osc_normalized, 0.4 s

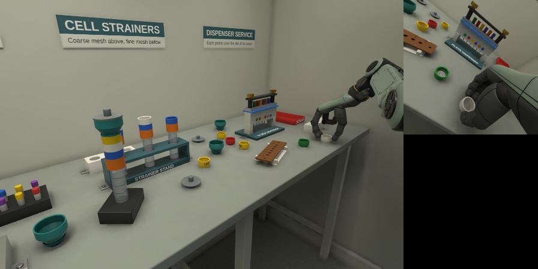R 495 -178 29, 0 0 -100, 91 42 0, 37, tips 19 28 149, 31 84 150, 9 85 150, -13 48 80. Base. Camera -181 452 320, 92 -20 -33, -22 -98 -3

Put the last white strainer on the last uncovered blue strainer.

[-0.001, 0.001, -0.034, 0.000, 0.000, 0.000, 0.51, 0.001, 0.018, -0.004, -0.006, -0.019, -0.006, -0.006, -0.006, -0.004, 0.000, 0.000, -0.007, 0.000, 0.000, 0.000]
